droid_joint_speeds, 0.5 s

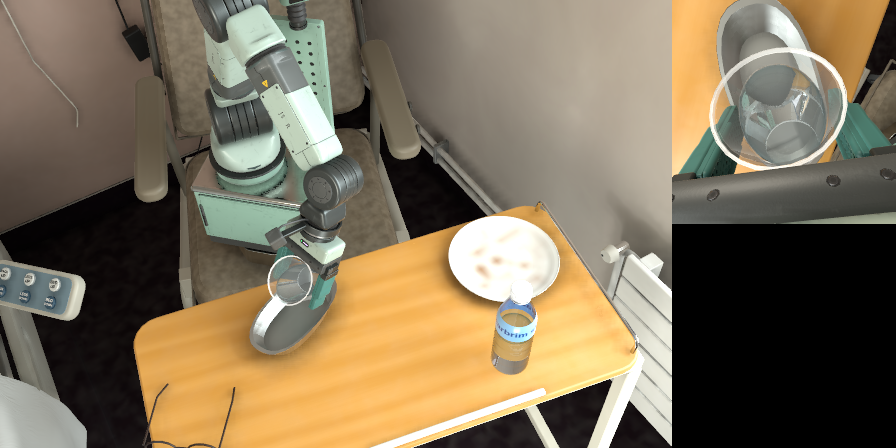R joints -34 17 14 115 -34 54 -84, 351 201 83, 29 -27 -92, -47 -88 11, 78. Camera 1100 561 1196, -61 -23 -76, -27 96 -7

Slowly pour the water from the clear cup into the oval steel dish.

[0.24, 0.10, 0.09, -0.14, 0.41, 0.07, -0.47, 0.23]
